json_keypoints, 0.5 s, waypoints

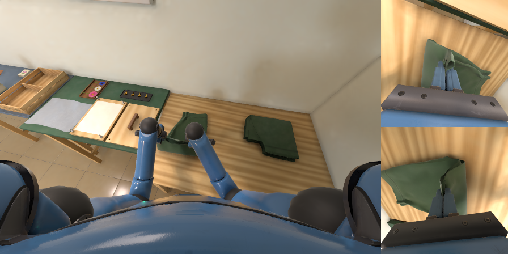R 437 -22 935, 25 -3 -97, -96 13 -25, 6. L 463 168 935, 25 -3 -97, 96 -12 25, 7. Base. Head 0 57. Camera 100 0 1624, 54 0 -84, 0 -100 0
{"right": {"points": [407.2, -18.4, 1051.0, 449.7, -24.0, 938.2, 424.3, -20.7, 931.5]}, "left": {"points": [432.4, 171.1, 1051.3, 475.8, 166.4, 938.7, 449.8, 169.7, 931.8]}, "base": [0.0, 0.0, 0.000], "head": [0.002, 1.001]}

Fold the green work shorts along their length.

{"right": {"points": [460.7, -25.1, 1053.3, 503.2, -30.6, 940.5, 479.0, -27.5, 934.0]}, "left": {"points": [485.3, 164.3, 1054.7, 526.6, 159.9, 941.5, 503.5, 162.8, 935.5]}, "base": [0.1, -0.1, 0.000]}
